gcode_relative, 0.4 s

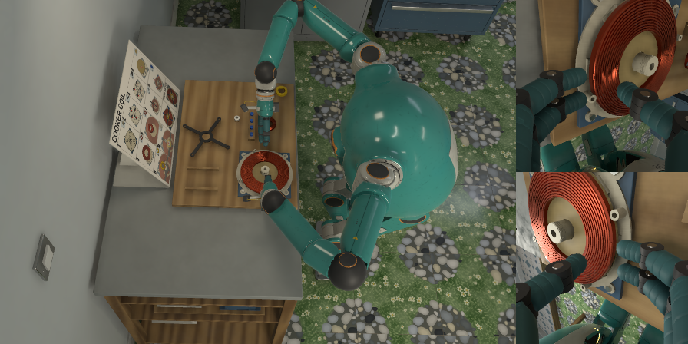R 405 -20 81, -8 61 -79, 13 -78 -61, 26, tips 0 -22 145, 12 20 146, -12 21 146. L 384 182 81, 9 -58 -81, 9 -80 59, 25, tips 0 22 145, 12 -21 146, -12 -21 146. Base. Camera 410 985 1552, 0 -51 -86, -100 -8 4

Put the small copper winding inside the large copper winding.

T1 G91 G1 X-0.5 Y-41.0 Z-3.3 A-12.2 B-2.6 C28.8 S56.0
T1 M100 (thumb) 0.0 -12.5 0.1
T1 M100 (index) 0.0 12.2 0.0
T1 M100 (middle) 0.0 12.3 0.1
T2 G91 G1 X35.3 Y78.1 Z25.7 A14.4 B2.4 C0.3 S25.3
